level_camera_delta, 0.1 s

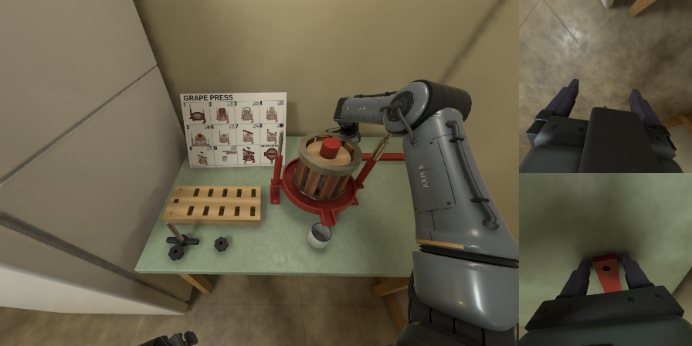R 402 534 608, 26 97 0, 1 0 100, 60. L -246 758 -47, 0 100 0, 74 0 67, 94. Base. Head -42 47. Camera 1290, 0 73 68, 100 0 0

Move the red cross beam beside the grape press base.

R500500500500500500506 L500500500 B500500500
